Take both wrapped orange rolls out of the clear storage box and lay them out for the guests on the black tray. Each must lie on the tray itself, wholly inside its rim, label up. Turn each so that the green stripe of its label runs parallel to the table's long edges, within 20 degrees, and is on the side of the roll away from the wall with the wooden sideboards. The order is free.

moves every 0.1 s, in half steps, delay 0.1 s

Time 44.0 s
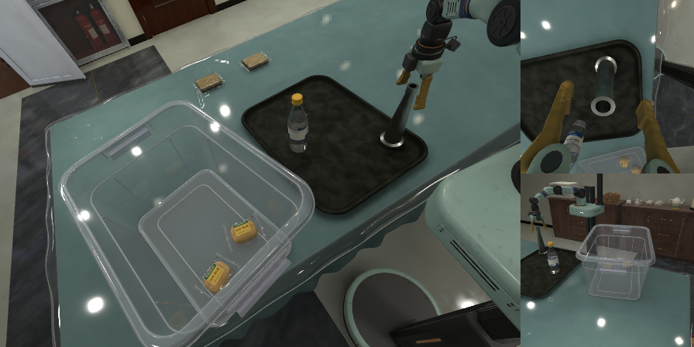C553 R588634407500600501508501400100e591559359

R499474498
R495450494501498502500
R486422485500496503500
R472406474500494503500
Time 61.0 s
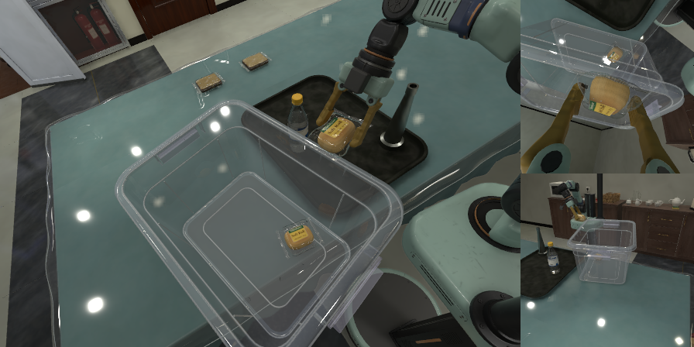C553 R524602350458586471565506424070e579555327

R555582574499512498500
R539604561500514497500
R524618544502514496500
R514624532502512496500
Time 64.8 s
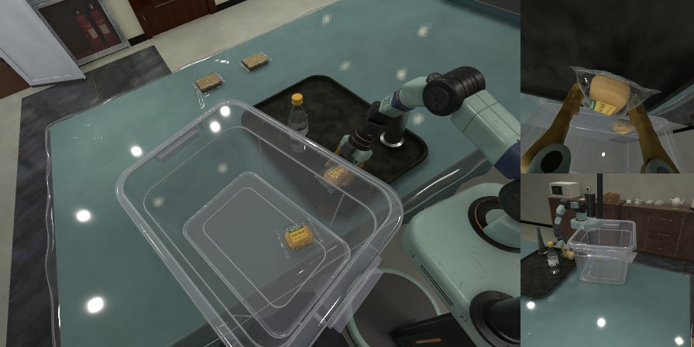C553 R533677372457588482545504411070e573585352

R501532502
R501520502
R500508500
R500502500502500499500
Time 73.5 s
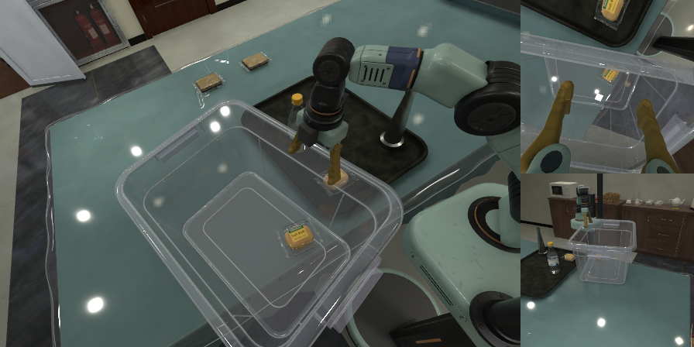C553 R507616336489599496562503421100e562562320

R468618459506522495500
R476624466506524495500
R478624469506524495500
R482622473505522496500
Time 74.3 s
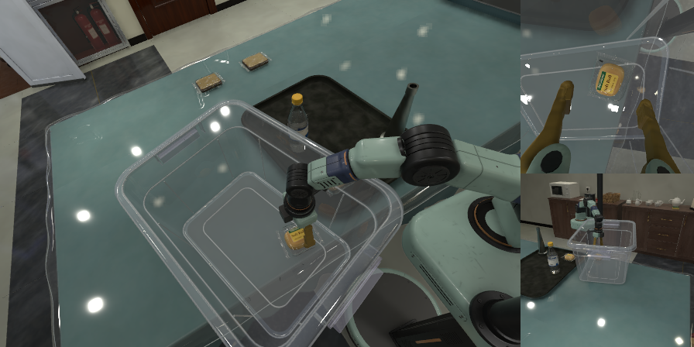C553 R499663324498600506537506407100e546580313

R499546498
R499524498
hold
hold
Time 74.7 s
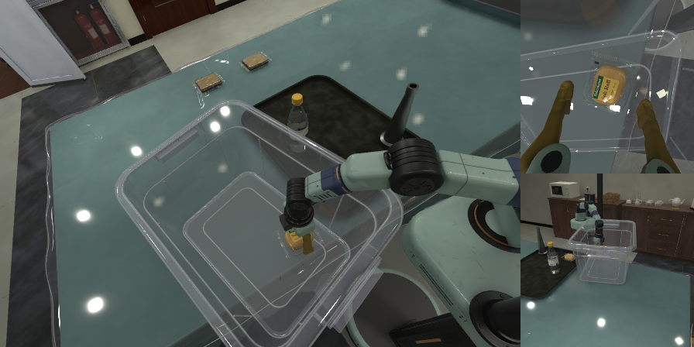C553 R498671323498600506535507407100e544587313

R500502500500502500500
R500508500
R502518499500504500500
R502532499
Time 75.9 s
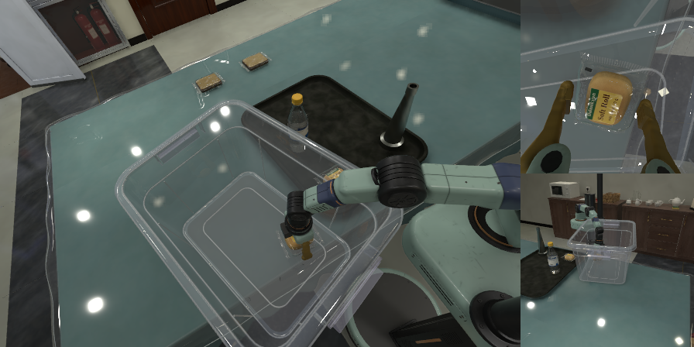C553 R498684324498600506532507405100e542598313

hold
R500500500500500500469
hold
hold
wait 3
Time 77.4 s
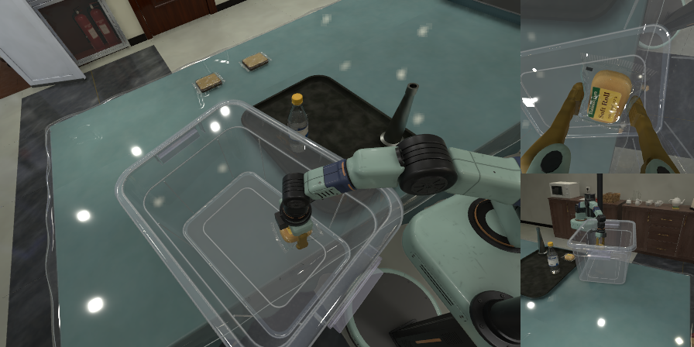C553 R496658320497600508534509406069e545581310

R507368499504496499500
R516370508504496499500
R527374519
R539380533502498499500
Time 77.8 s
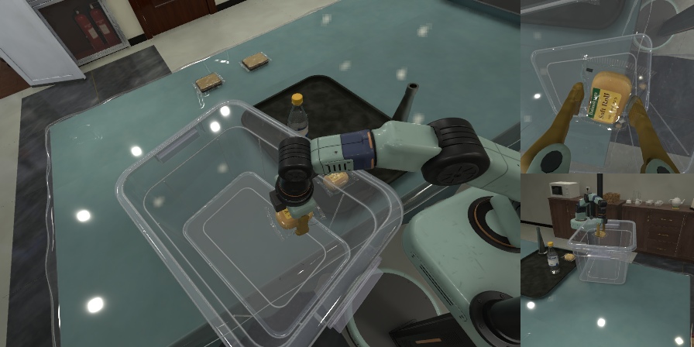C553 R496631319496599510537511408069e550573309

R551390549502498499500
R565406564499496498500
R576430578498496497500
R584454589495496496500
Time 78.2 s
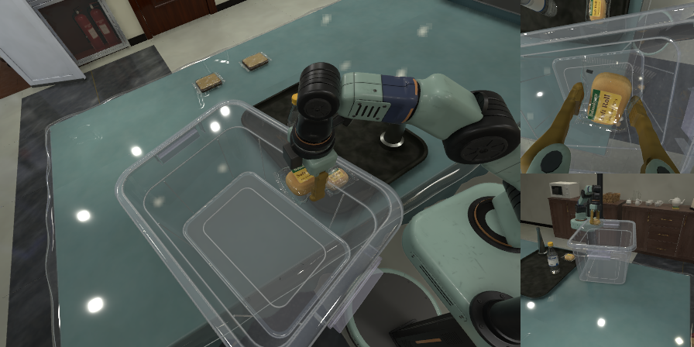C553 R506608328495599510539511409069e557565313

R587478597494498495500
R589500598494498495500
R587520597494498495500
R588536594496496495500
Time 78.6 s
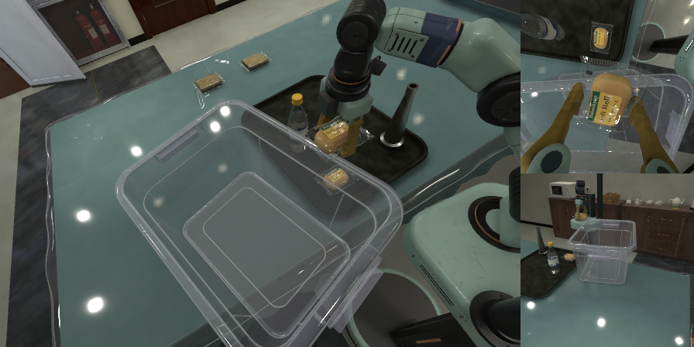C553 R523602347496600505541506409069e568558320

R584552589496496495500
R581566582
R573582575499496496500
R565594568500496497500
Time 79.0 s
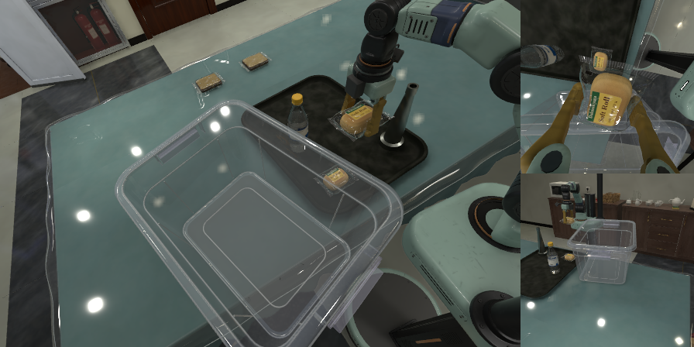C553 R540612365498600501543502410069e575557327

R559604560500496497500
R553610552
R547616547502496499500
R541618544502496499500
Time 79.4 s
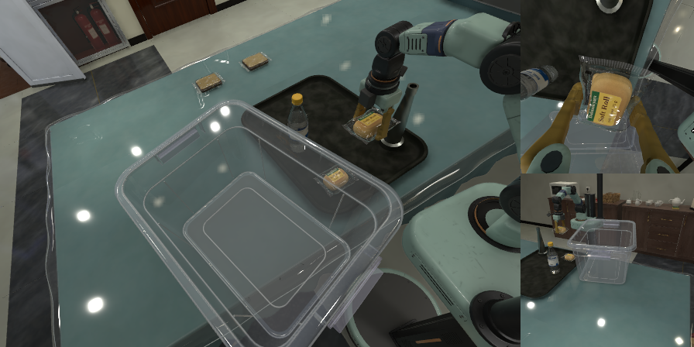C553 R552633378499600500545501411069e578561335

R537620537502496499500
R532618531
R524610522500498500500
R517596515
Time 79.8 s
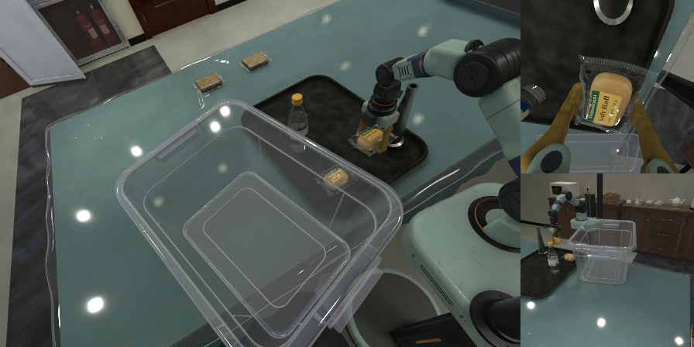C553 R559657386499600500548500412069e577571346

R509578511
R505560506
R502538503
R501516502
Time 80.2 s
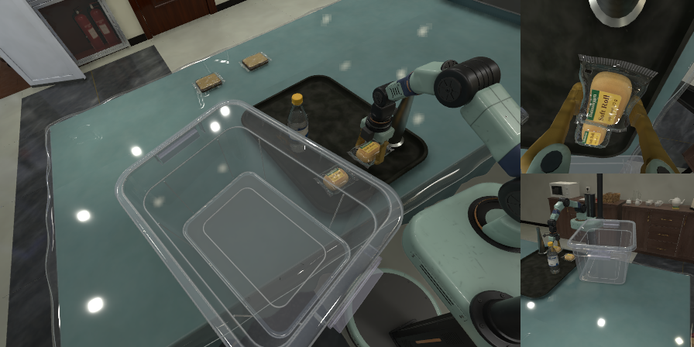C553 R562674388500600499548500412069e577582352

hold
hold
hold
hold
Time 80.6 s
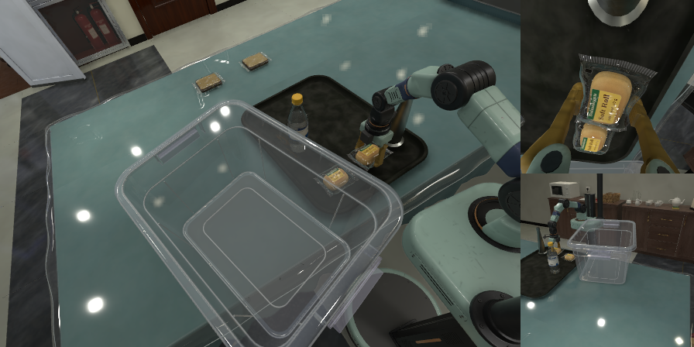C553 R562676388499600500548500412069e577583352

hold
hold
hold
hold
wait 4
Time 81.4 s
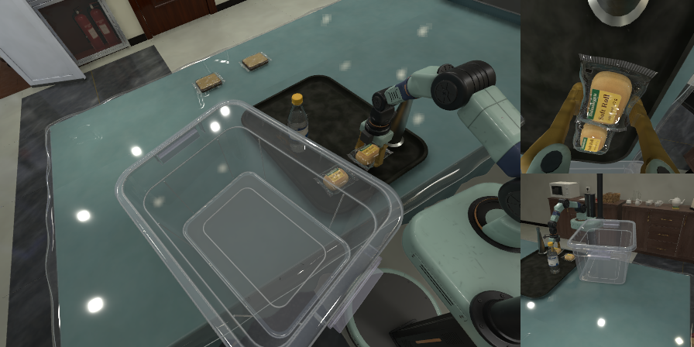C553 R562676388499600500548500412069e577583352

hold
hold
hold
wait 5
R500512500
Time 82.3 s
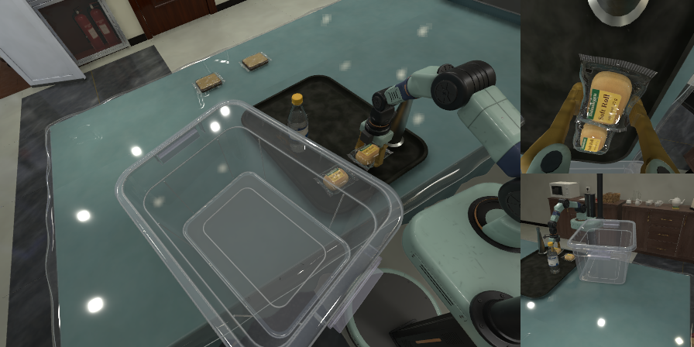C553 R562676388499600500548500412069e577583352

R502524499
R502534499
R502534499
R500528500502500499500
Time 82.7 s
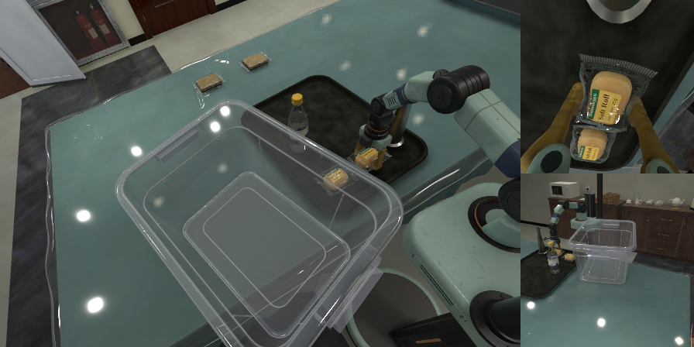C553 R562681388500600500548500412069e576586353

R500518500
R500508500
hold
hold
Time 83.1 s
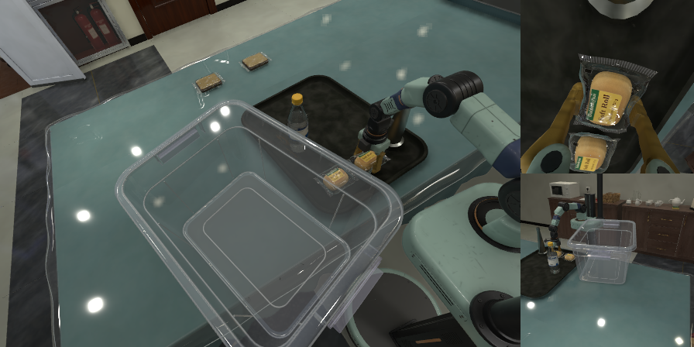C553 R562684388500600501548500412069e576589354

hold
hold
hold
hold
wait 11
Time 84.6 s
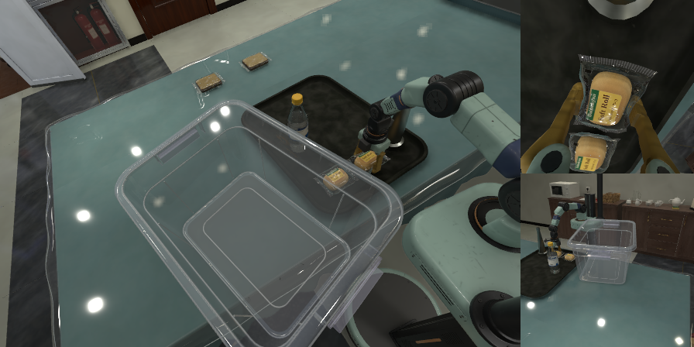C553 R562684388500600501548500412069e576589354

hold
hold
hold
hold
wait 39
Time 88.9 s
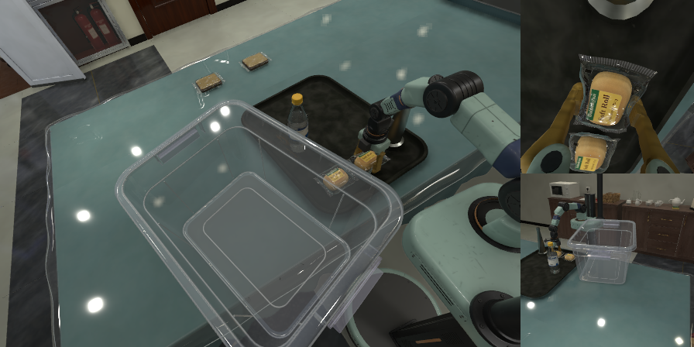C553 R562684388500600501548500412069e576589354

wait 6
R500500500500498500531
hold
hold
hold
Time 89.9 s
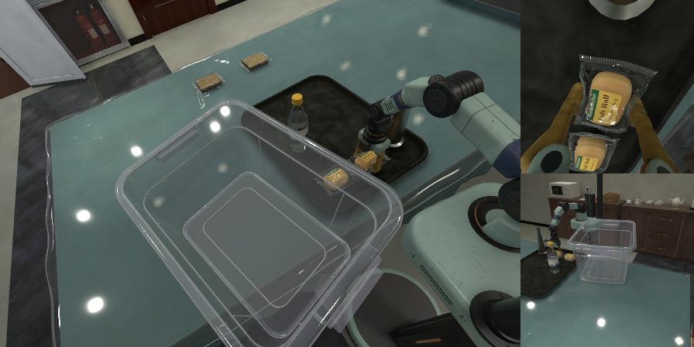C553 R562684388500600501549501413069e576589354

hold
hold
hold
R502486499
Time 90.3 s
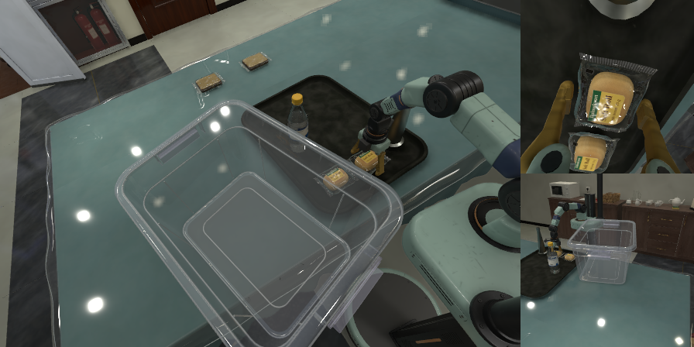C553 R562684388500600501549500413100e576589354

R500462497
R498434484498500501500
R493412468498498501500
R489402450500496503500
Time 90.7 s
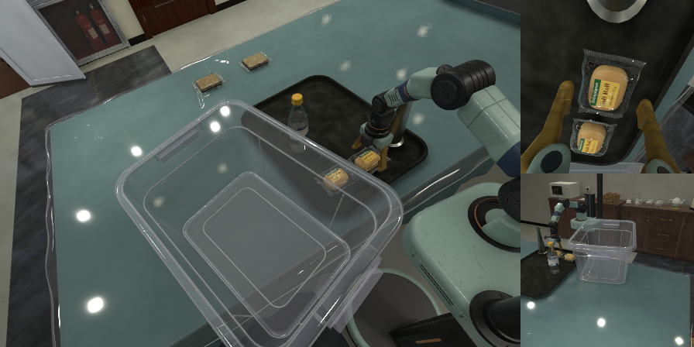C553 R562675386499600500549501413100e576583352

R485400435498496504500
R482402425498494504500
R482404421498494504500
R482406418496494505500
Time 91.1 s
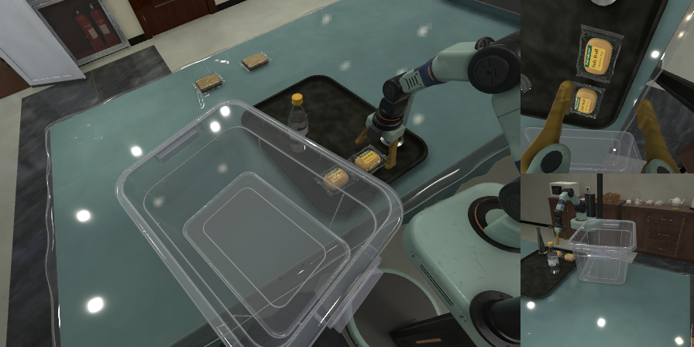C553 R559654373497600501552503415100e578564340

R482406418496494505500
R482408418496494505500
R482408418498494507500
R481410416498494507500
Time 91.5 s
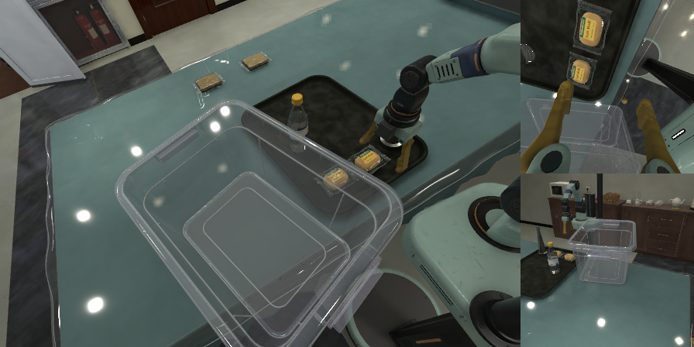C553 R555634356493600501555505417100e584552322

R480412415496494505500
R476416410495492504500
R469422408497492502500
R461436401497492502500
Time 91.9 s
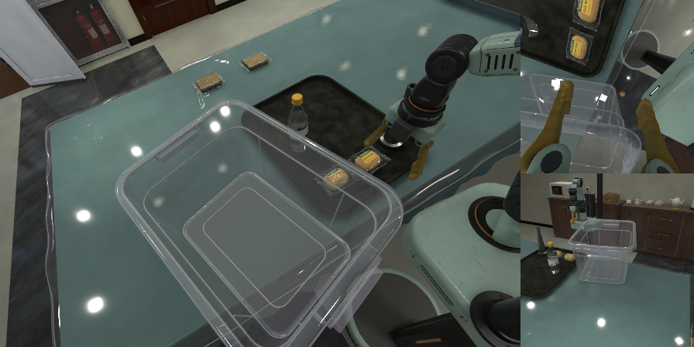C553 R550616338489599500559507420100e594548307

R456448395494490502500
R457462392492490506500
R461476394492490509500
R468492403491490512500
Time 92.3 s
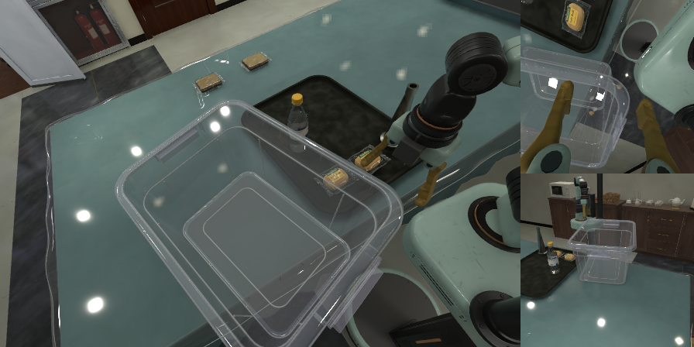C553 R542607317487599498564507424100e599548304

R475504416493490513500
R480514435494492512500
R486520455495494509500
R492518476
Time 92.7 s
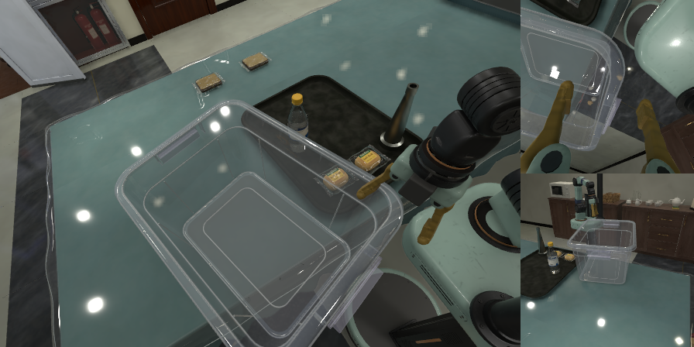C553 R537608301480598494568510427100e600548304

hold
hold
R500500500
hold
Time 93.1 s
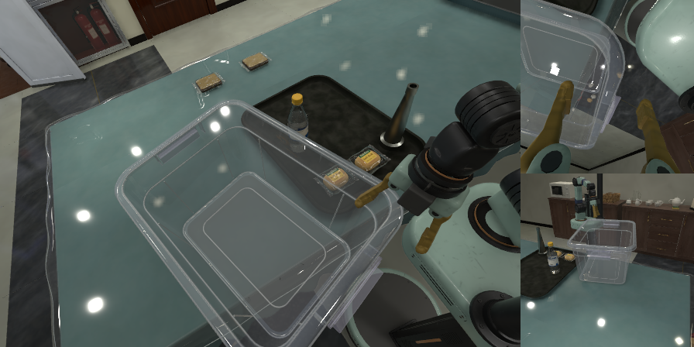C553 R536610299478597493568510428100e600548305

R499506498500500500460
R494530492501500502460
R489550486501500502460
R491546489
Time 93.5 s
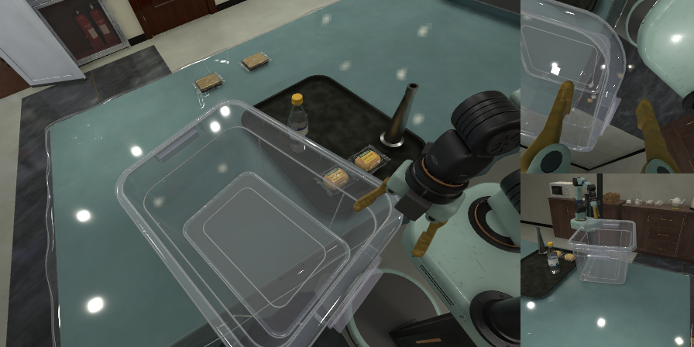C553 R536614298478597493568510428092e599548305

R494528495498500501460
R499512498498502501463
hold
hold
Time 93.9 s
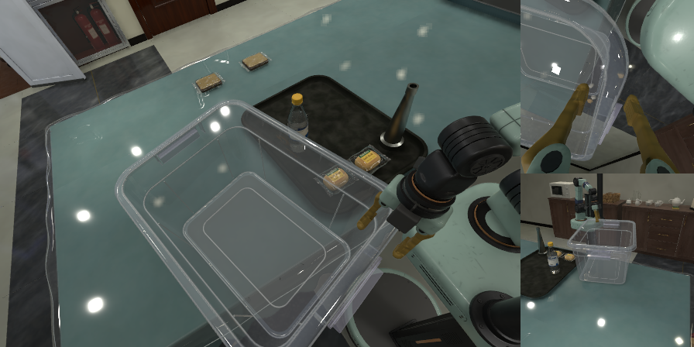C553 R534619297478597493568510427050e597548305

hold
hold
R497500500
R487500503500498500494
R474500505
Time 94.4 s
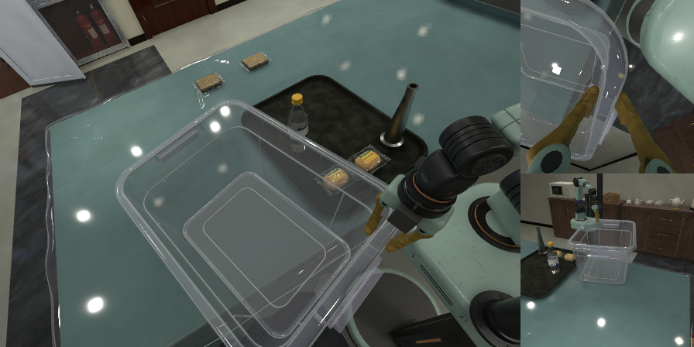C553 R535619297477597493568510427028e597548305

R456500509
R440498514
R428498515
R422498517
